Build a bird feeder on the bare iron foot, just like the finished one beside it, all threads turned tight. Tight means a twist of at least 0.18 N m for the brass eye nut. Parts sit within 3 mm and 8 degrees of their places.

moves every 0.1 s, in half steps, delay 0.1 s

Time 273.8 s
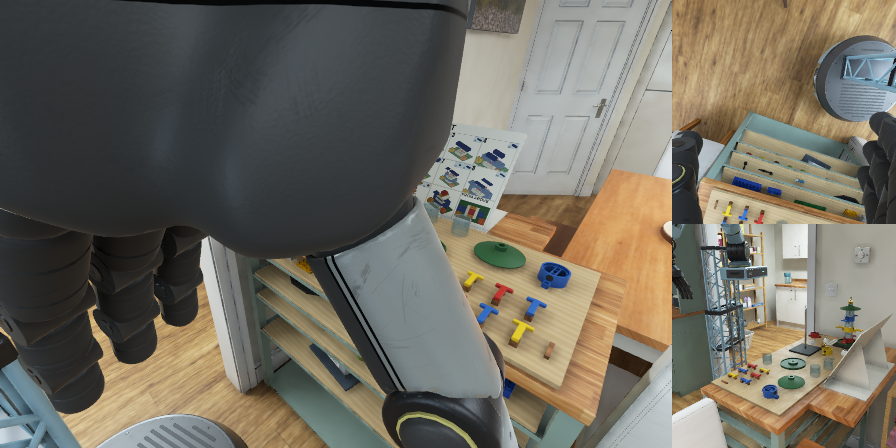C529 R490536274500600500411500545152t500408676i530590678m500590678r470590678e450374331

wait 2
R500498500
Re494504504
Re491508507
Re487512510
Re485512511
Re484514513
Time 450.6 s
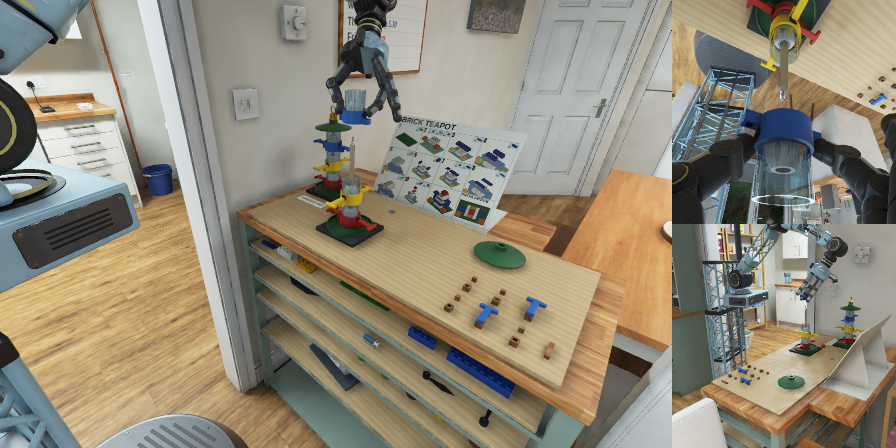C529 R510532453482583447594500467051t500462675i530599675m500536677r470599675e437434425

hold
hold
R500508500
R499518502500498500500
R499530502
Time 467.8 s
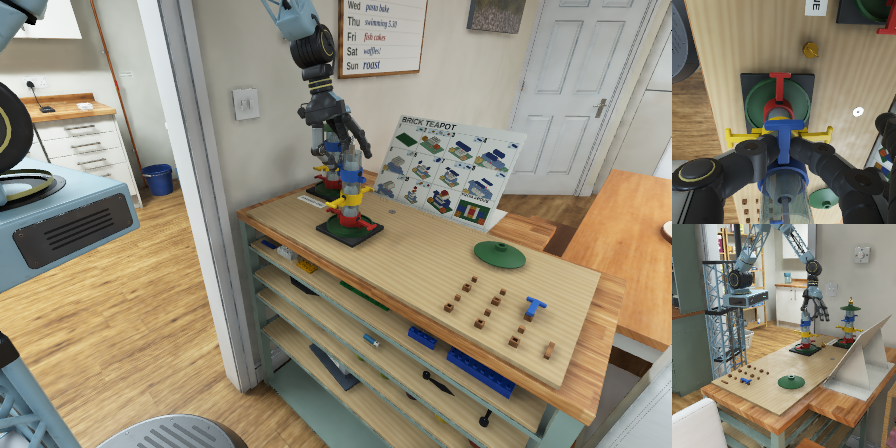C529 R500569462521597490571492570005t500485675i530595677m500513678r470594676e429420410

hold
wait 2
R500502500t500512495m500479491
Rt500501500m500499500
R500504500t500499500m500501500
R498504499
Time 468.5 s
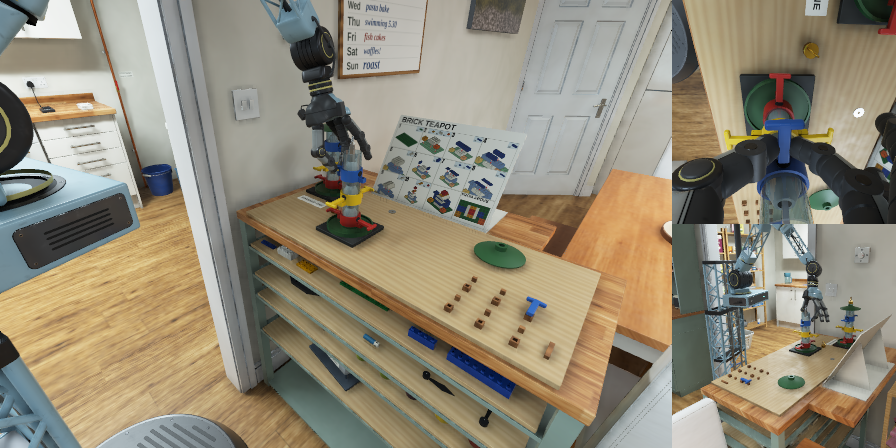C529 R500570462521597490571492570008t500484676i530595677m500515679r470594676e430420410

Rt500499499
R500500500m500500499
R500492500t500495499i500502499m500504499r500502499
R499482502t500490500i500515491m500509499r500515492
R497466503498500499500t500491501i500517491m500508500r500520489
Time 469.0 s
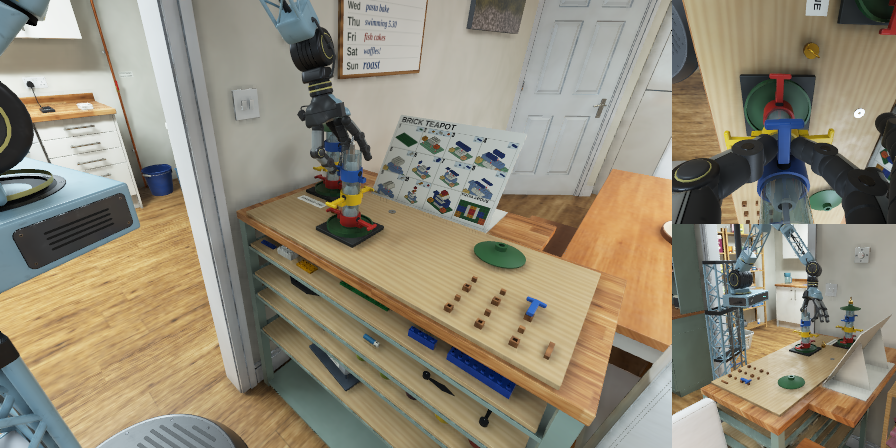C529 R500570462521597490571492570014t500480675i530596676m500518678r470595676e429420410

R496452500497498497500t500496501i500516490m500505501r500520488
R500436496495496496500i500515489r500516489
R508424486497496497500i500512490r500511492
R525418475500498500500i500510492m500499500
R540420464504500506500r500502498
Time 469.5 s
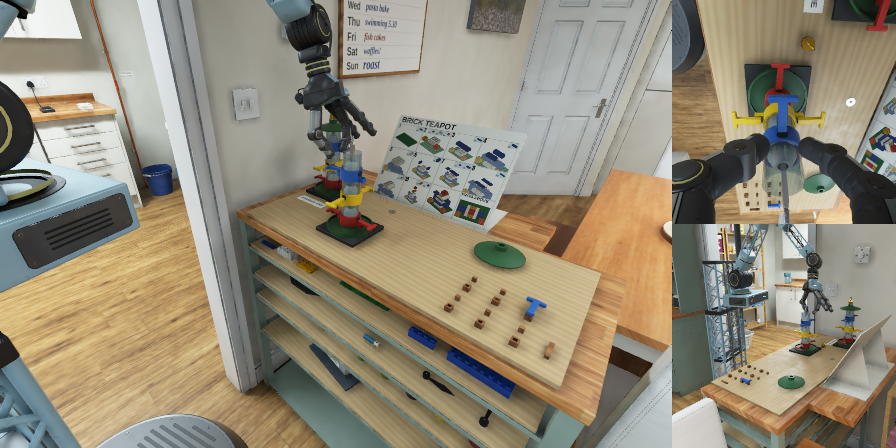C529 R500555461524596488569492572027t500474676i530621660m500524678r470623659e423413402

R555434453507506509500r500503497
R565454444511512511500
R570486437508522507500
R571514434505528504500
R572536432501534503500
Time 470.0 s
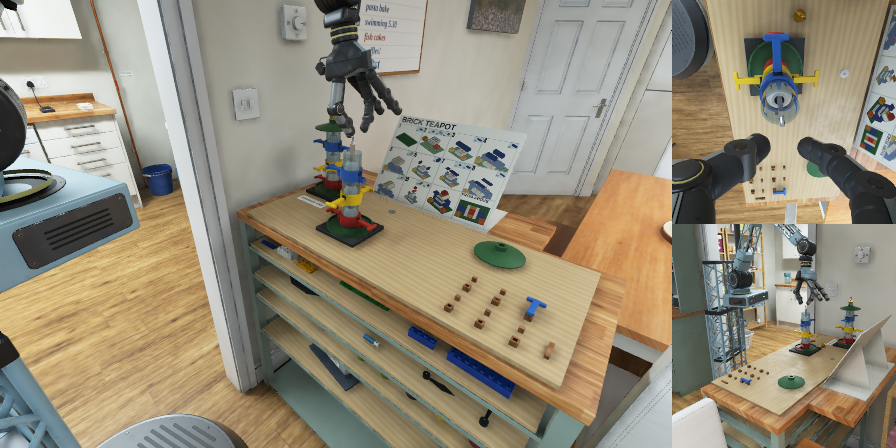C529 R514542449517598493575492565026t500474676i530625657m500524678r470622660e426411393

R574548428500538500500r500504496e554528504
R574552428499538497500e555532507
R573554426499538497500
R571552429498540499500
R572552427498540499500
